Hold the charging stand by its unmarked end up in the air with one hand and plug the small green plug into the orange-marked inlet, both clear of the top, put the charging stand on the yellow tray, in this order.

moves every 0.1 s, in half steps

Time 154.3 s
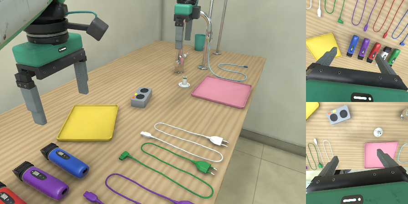C531 R526554440500600500537500593110e617475438 L456559342500600500463500407110e470514251

R503498497 L501498499
hold
R504496501500502500500 L501498496
R509492508501506501500 L501498496
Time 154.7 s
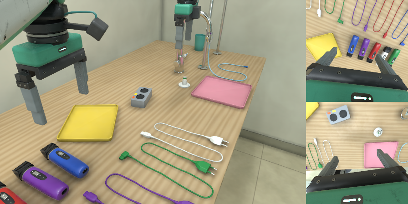C531 R526554441500600500537500593110e617475438 L456559342500600500463500407110e470514251

R515490514500512503500
R520488516497516503500
R525488523497520503500
R529488528499524504500
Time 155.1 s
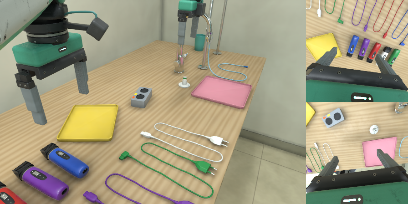C531 R531552446497600499550503586110e623477439 L456559342500600500463500407110e470514251

R535486530499528504500
R539488532496530504500
R542492531493532504500
R543496530492536506500
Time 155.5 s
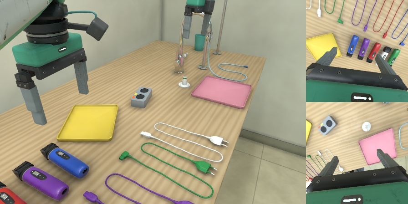C531 R539550454492600496569508572110e633482440 L456559342500600500463500407110e470514251

R542498529490538505500
R540502524487538505500
R539508520486538503500
R534516516485538505500e536550506
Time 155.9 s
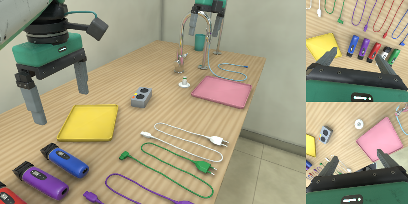C531 R548552460486598489586518547110e644492441 L456559342500600500463500407110e470514251

R529520511483538503500e530562509
R521522504482536502500e523566511
R511526497479534502500e513570512
R501528490477530501500e503576514
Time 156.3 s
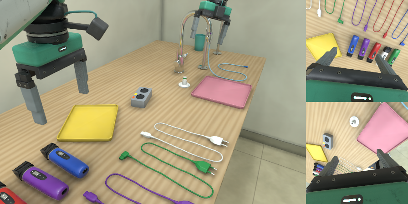C531 R551557461480596479595524522110e651506443 L456559342500600500463500407110e470514251

R494528483477528498500e495580514
R484528476479526496500e489580514
R474524472479522496500e475580515
R465520467479520496500e467578518
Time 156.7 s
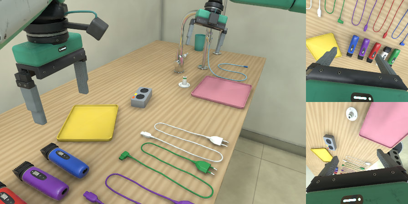C531 R547563457477592467597524498110e648521446 L456559342500600500463500407110e470514250

R459516464480518495500e458572515
R454510462483514495500e451560514
R449504457484510493500e444552513
R449498455487510490500e439544511
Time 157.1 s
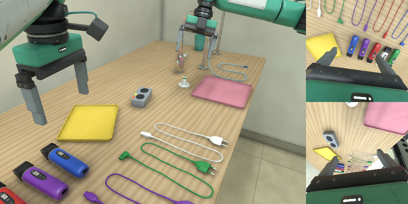C531 R535567448477587456597517483110e639534449 L456559342500600500463500407110e470514250

R449494455490508490500e435534510
R451490456491506492500e437522509
R454488459494506492500e438516507
R456484459496504493500e441516504
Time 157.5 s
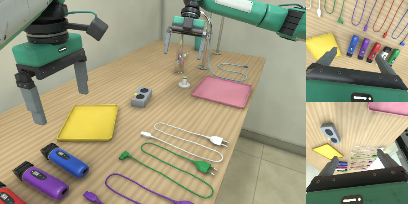C531 R524565439481586452597509477110e626539450 L456559342500600500463500407110e470514250

R459482461497502492500e445510503
R465482464498502493500e448502503
R469482468500504494500e455502501
R475484474500502494500e460498501
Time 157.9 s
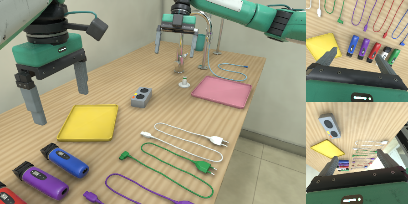C531 R517562432485586452597504475110e615540451 L456559342500600500463500407110e470514250

R480484478501502496500e466494501
R485486481501502496500e470500499
R490490485e476500499
R493494490e486496500
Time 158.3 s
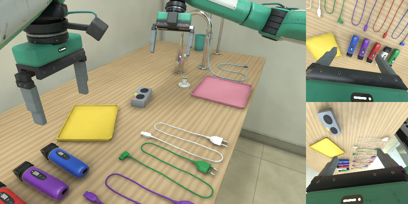C531 R514559429487587452597500474110e610539451 L456559342500600500463500407110e470514251

Re492496500
hold
hold
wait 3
R501496496
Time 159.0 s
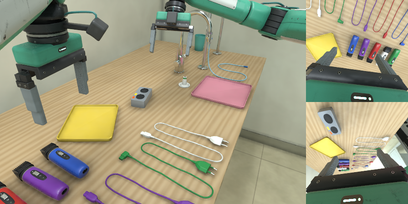C531 R513559428487587452597501474110e610538451 L456559342500600500463500407110e470514251

R503494494
hold
hold
R497504500 L506504500497508500497
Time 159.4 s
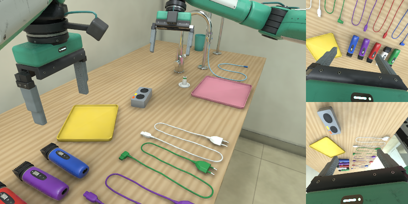C531 R513559428487587452597501475110e610538451 L456559342500600500463500407110e470514251

R494512503501500499497 L511510503493516499490
R493516504 L516516507487526496500
R490516507500500500500 L520522511483534495492
R488522510 L526528513480542495500
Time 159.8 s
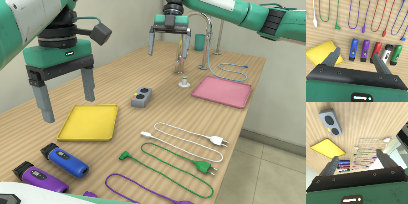C531 R511562429487587452597500475107e608539451 L459563344502600490446493416092e471515257

R483530512500500500494 L529530513479548493491
R481534512 L529530513477550492500e520490563
R479536513500500500497 L529530513476550494491e524478564
R479538516 L527528515477548495500e529472566
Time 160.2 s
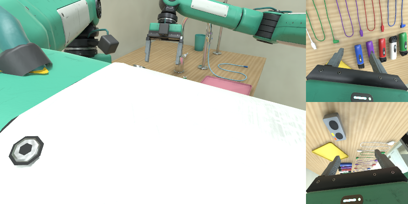C531 R507570433488587452597500475098e605542450 L465570348500596472418484444074e475513270

R478540518501502501496 L527530515479548493491e529488566
R475542518 L524530515479550493500e531492566
R475542518500500500496 L524530515476550494491e537490568
R475540518500500500500 L525528518477548495500
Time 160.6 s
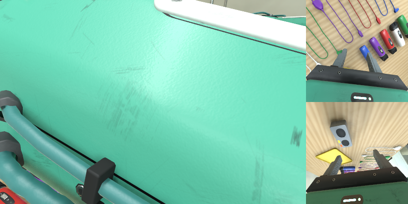C531 R502578437487587452597500474090e600545449 L470576351493591459404483477056e481510283

R475540518 L527532518479550493491
R478538515 L526536516479550493500
R481534515 L526538519476550494490
R482530513 L527542523476548494500e543524557
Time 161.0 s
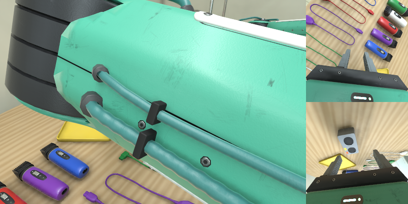C531 R497588441487587452597500474090e594549447 L475584356480584449402487517038e488515295

R482528513500500500497 L530548523479548493500
R486522509500500500497 L527552523482542496500
R489516506 L526554522484534496500
R490512505 L523544516490522496500
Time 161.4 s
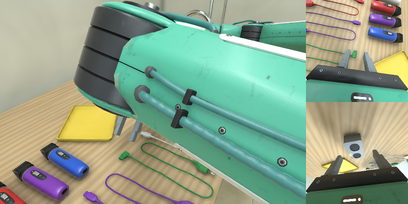C531 R493594444488586451597499474087e590551445 L482597362464575445415498552037e496522305

R493510504 L516532509496512499500
R496504502 L506516503
L503504497500502500500
L503498497
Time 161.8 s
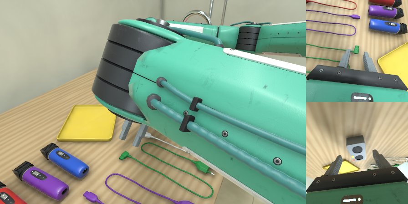C531 R491596445488587451597500474087e588551445 L484601364462574445418500557037e498525308

hold
hold
hold
L501496496
hold
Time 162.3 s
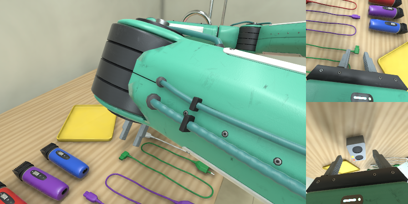C531 R491596445487587452597500474087e588551445 L484601364462574445418500557037e498525307

hold
L501498496
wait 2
R501506496500502500500 L498510496500500500493
R501516493500502500496 L497520494501498501489
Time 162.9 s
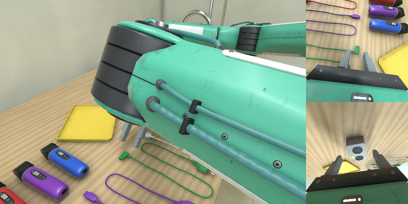C531 R491597445487587452596500473087e588551445 L484603363462574445418500557026e498525307

R501524493 L497522492
R501528493503500500493 L496520493
R503528494 L498518496
R501526496500502500496 L500514494
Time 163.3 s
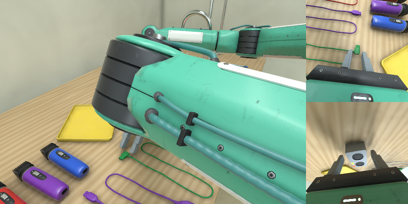C531 R491604444487587452596500473073e589554444 L483608362462574445417499556026e498529307

R501524496 L500510494
R501520496 L500510494
L500506494e504506504
R501500499 Le504502504
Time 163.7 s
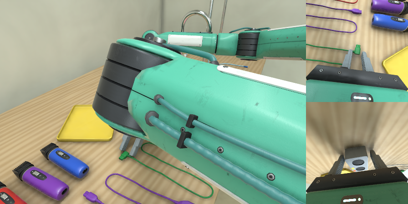C531 R491607444487587452596500472073e588556444 L483609362462574445417499556026e498530307

hold
hold
L498498496
R500498497501498501500 L498496496
hold
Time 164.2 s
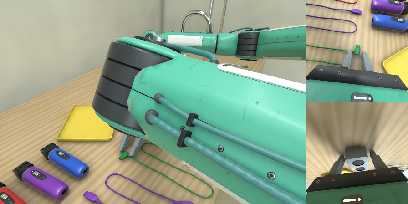C531 R491608444487587452596500473073e588556443 L482609362462574445417499556026e498529307

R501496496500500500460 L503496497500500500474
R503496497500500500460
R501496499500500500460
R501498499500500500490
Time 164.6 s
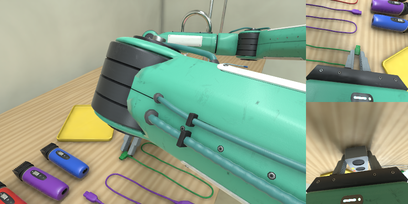C531 R491608444487587452596500473056e588556443 L482609362462574445417500556015e498529307

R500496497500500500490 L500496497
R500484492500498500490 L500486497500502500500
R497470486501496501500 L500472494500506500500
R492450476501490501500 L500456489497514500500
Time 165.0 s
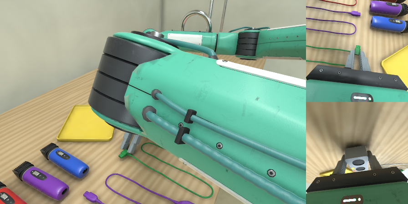C531 R491605442487587452597500475056e588555444 L482606362461574446419500558015e497527306

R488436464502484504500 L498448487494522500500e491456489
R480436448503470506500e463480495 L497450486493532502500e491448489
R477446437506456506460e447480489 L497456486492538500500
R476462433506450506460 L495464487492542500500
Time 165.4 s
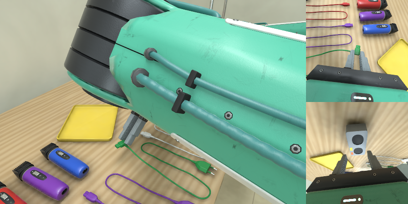C531 R487592432495588453600504497051e581551443 L481596359449572453434503575015e494516302

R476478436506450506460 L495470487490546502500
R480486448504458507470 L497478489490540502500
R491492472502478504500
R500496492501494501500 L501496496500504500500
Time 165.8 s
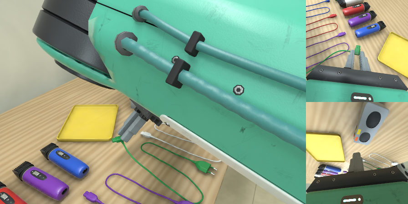C531 R482589422505590456596508526000e573550440 L481592357437569464456507590015e492509299

L501498499
hold
R501498496500500500512
R503496503500504500500
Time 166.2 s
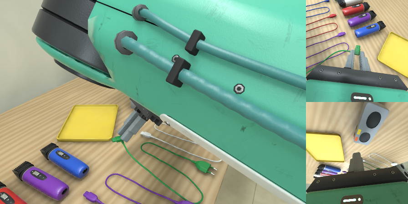C531 R483589422505590456596508527008e573550440 L481591357437569464456507590015e492509299

R507496513499510499531
R513496527497520497500
R518498539496530496540
R523502549496536496540
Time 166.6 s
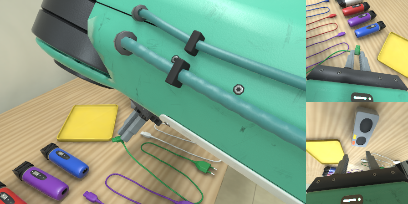C531 R485589428500589454599506512060e577550441 L481592357437569464456507590015e492509299

R527506559496542493528
R526512560496542493500
R523520555494538494500
R518524542497528497500
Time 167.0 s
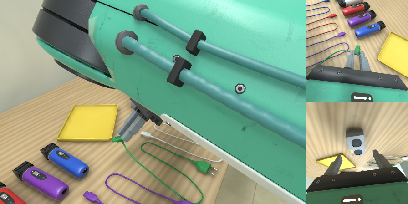C531 R490592441490587452598501482088e586551444 L481592357437569464456507590015e492509298

R513522527499518499500
R507512513499510499500
hold
hold
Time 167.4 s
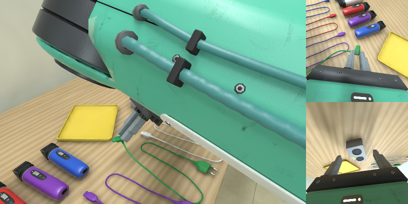C531 R492596445486587452596500473088e589552445 L481592357437569464456507590015e492509298

R500500494503498500500
R495506487503492500500
R491516480500488500491
R492532482500490500500
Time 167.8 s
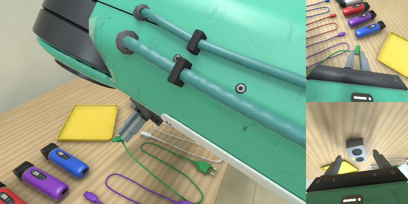C531 R490598443489587452597500478082e587553444 L481591357437569464456507590015e492509298

R497542486500494500490
R498540490e490510493
R500530494
R503516497
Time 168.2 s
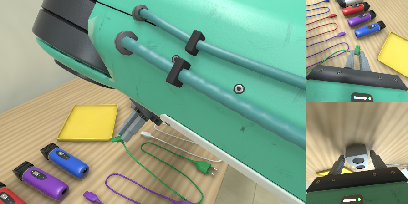C531 R490607441490587451598500480072e585555443 L481592357437569464456507590015e492509299

R503504497500498500460
R501498499500498500460
R500496497501500501460
R500496497501502501490
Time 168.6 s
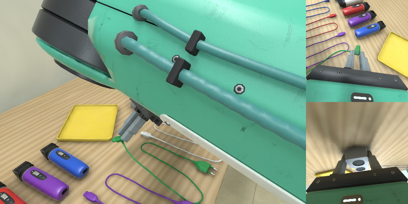C531 R490608441490587451598500481056e585556443 L481592357437569464456507590015e492509298

R503494497501500499490
R500484492500498500490 L501496496500506500500
R495468485501494501500 L500494494497512500500
R492446473501488501500 L498492493496518502500
